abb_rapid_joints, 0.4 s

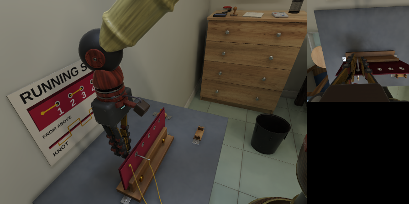R joints -29 43 22 65 0 50 24, 661 357 121, 0 0 -100, 10 -100 0, 16. Torso joints 249. Camera 394 588 506, 46 -68 -57, -85 -53 -6
MoveAbsJ [-29.4,43.5,21.9,64.6,0.0,49.8,24.0], vmax, fine, tool0;
g_MoveTo 16.0;
Set_torso [248.6];

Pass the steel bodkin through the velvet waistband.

MoveAbsJ [-29.5,43.6,21.7,64.4,0.0,50.1,24.0], vmax, fine, tool0;
g_MoveTo 0.0;
